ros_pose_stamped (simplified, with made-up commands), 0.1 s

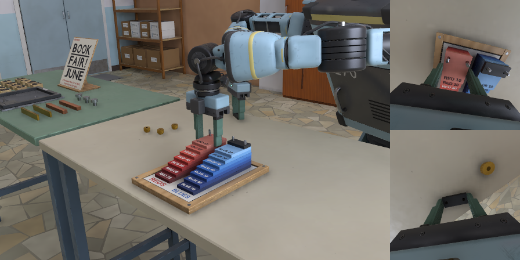R 332 -324 14, 0 -1 -100, -18 -98 1, 55. L 600 -7 75, 0 -1 -100, -33 94 -1, 56. Base. Camera 994 852 434, -36 -87 -33, -92 40 -5
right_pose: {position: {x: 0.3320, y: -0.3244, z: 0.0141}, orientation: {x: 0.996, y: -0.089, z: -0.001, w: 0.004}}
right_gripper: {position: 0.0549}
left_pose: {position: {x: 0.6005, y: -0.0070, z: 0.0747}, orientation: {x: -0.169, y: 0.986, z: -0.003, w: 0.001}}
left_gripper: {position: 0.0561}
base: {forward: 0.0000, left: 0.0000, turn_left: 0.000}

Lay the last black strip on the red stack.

right_pose: {position: {x: 0.3321, y: -0.3244, z: 0.0142}, orientation: {x: 0.996, y: -0.089, z: -0.001, w: 0.004}}
right_gripper: {position: 0.0399}
left_pose: {position: {x: 0.6004, y: -0.0070, z: 0.0745}, orientation: {x: -0.168, y: 0.986, z: -0.003, w: 0.000}}
left_gripper: {position: 0.0672}
base: {forward: 0.0000, left: -0.0001, turn_left: 0.000}
